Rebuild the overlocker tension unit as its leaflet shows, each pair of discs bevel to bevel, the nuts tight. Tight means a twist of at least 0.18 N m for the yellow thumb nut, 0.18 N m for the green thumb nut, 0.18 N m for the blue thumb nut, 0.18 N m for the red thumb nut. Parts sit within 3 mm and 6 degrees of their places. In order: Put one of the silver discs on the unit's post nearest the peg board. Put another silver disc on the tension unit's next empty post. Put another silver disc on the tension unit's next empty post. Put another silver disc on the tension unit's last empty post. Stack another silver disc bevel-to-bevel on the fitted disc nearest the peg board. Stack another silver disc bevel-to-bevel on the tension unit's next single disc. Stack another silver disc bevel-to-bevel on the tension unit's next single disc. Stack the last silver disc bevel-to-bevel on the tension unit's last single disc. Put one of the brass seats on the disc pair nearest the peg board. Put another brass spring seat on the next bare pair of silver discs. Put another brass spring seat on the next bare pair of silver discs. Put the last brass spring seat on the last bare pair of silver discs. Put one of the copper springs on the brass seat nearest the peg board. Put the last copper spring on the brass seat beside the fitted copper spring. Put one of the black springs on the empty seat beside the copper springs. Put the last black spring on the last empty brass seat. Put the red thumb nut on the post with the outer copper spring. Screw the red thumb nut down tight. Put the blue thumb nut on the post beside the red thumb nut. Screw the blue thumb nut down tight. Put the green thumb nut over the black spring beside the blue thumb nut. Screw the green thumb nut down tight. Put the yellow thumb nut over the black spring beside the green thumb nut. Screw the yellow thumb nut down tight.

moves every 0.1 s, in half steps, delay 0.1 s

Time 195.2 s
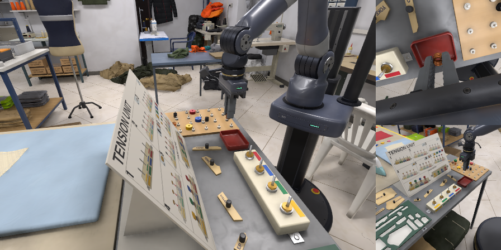C530 R535580399500600500481500598015e592472437

R531488410
R529488420500502500500
R523490434
R518492452
R512494466
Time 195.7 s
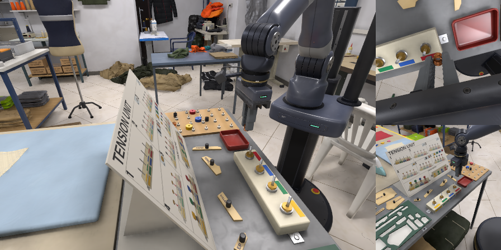C530 R543577376500600500482499598015e594474427

R510496476
R506498486
R502498494
hold
hold
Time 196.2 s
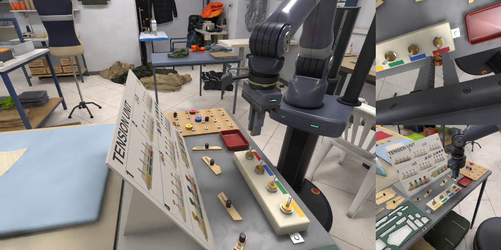C530 R545576369500600500482500598015e594476424

hold
hold
hold
R500498504
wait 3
R502510502
R502524502
R500536502
